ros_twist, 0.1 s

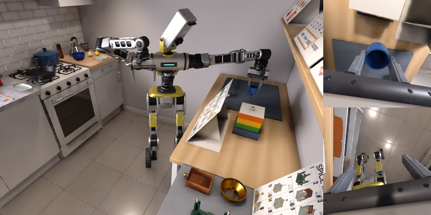R 364 -173 1185, 0 0 -100, 0 -100 0, 110. L 366 515 1113, -1 0 -100, -53 -84 0, 51. Base. Camera 1391 -141 1632, -84 6 -53, 7 100 0

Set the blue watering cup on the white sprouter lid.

right_twist: {linear: {x: 0.000, y: 0.000, z: 0.000}, angular: {x: 0.00, y: 0.00, z: 0.00}}
right_gripper: {position: 0.110}
left_twist: {linear: {x: 0.239, y: -0.087, z: 0.068}, angular: {x: 0.00, y: 0.00, z: 0.00}}
left_gripper: {position: 0.041}
cmd_vel: {linear: {x: 0.000, y: 0.000}, angular: {z: 0.00}}
